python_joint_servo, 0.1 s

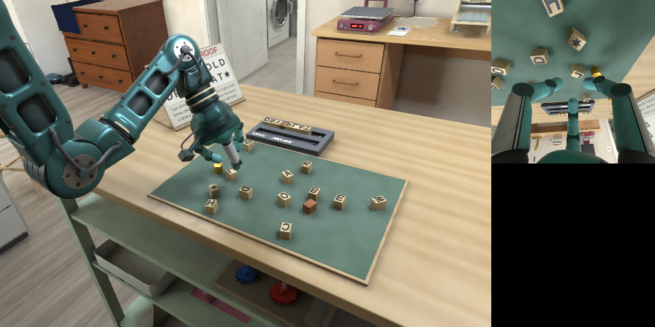R joints 7 3 115 -33 -111 -72, 435 -87 83, 39 4 -92, 50 83 24, 38, tips 0 -27 152, 24 14 152, -24 14 153. Torso joints 786. Base. Camera -90 -481 494, 69 46 -55, 52 -85 -6
arm.servo_j([0.122, 0.058, 1.999, -0.575, -1.945, -1.251])
arm.gripper.move(0.038)
arm.move_thumb(0.000, -0.027, 0.152)
arm.move_index(0.024, 0.014, 0.152)
arm.move_middle(-0.024, 0.014, 0.153)
torso.move(0.786)
base.move(0.000, 0.000, 0.000)

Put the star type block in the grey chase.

arm.servo_j([0.058, 0.044, 1.969, -0.701, -1.943, -1.617])
arm.move_thumb(0.000, -0.027, 0.153)
